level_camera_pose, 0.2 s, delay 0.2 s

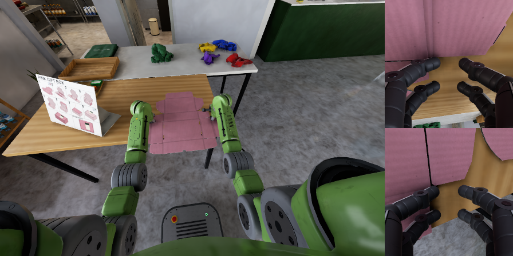R 145 656 609, -1 86 50, -10 -50 86, 23, tips 18 -19 146, 18 20 147, -18 20 147, -18 -20 147. L -301 653 551, -23 85 47, -97 -15 -21, 23, tips 18 20 147, 18 -19 147, -18 -20 146, -18 20 147. Base. Camera 1480, 0 80 59, 100 0 0
R536664402499586550490450586023t500500500i500500500m500500500r500500500 L425663388477585547403485479023t500500500i500500500m500500500r500500500 B500500500

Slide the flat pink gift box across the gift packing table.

R532653395496587549490451587073t500472500i500523500m500523500r500477500 L435656387481590539403488481073t500523500i500472499m500477500r500523500
